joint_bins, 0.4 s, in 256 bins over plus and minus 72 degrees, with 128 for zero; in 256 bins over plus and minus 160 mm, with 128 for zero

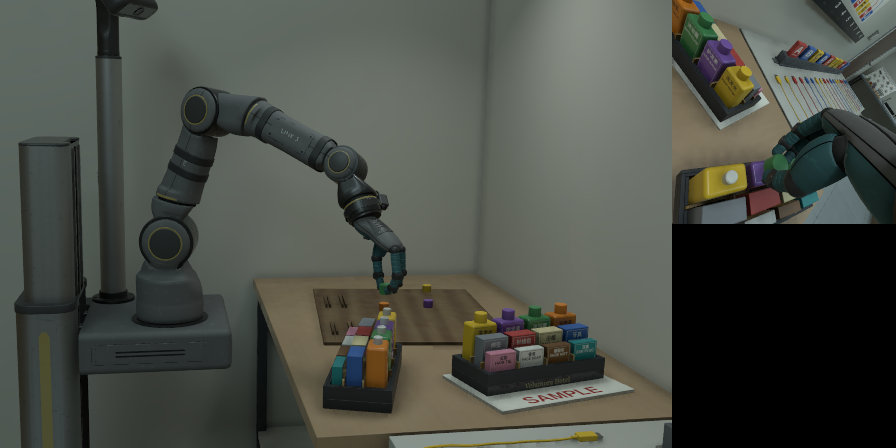R joints 9 12 -32 102 -15 36 37, 416 -321 154, 0 1 -100, 42 -91 -1, 16, tips 13 25 104, 18 53 105, 3 54 105. Torso joints 517. Base. Camera 70 -1605 470, 19 97 -16, 98 -19 2

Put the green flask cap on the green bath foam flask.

149 140 134 119 148 122 102 38 128 128 128 128 128 128 128 128 128 128 128 128 128
